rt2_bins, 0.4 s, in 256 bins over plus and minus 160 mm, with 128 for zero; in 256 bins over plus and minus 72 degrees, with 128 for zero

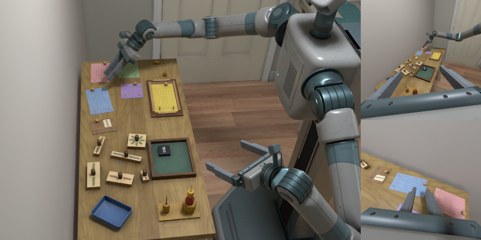R 762 -376 85, 64 19 -75, 28 -96 0, 33. L 409 339 328, 46 -79 -40, -85 -52 5, 128. Base. Camera 719 1203 1319, -13 -71 -69, -99 13 6

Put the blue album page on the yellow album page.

0 167 129 108 129 126 126 190 128 128 128 128 128 128 0 128 128 128
